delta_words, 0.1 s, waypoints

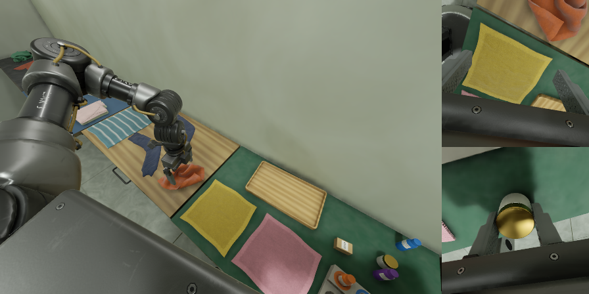R 338 782 -123, 0 100 0, 70 0 -71, 44. L -155 557 377, 0 100 0, 42 0 91, 110. Base. Head 25 48. Camera 816, 0 75 67, 100 0 0

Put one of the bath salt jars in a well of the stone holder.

R right 11 up 24 away 25 tipaway 0 close 2 L right 0 ccw 1
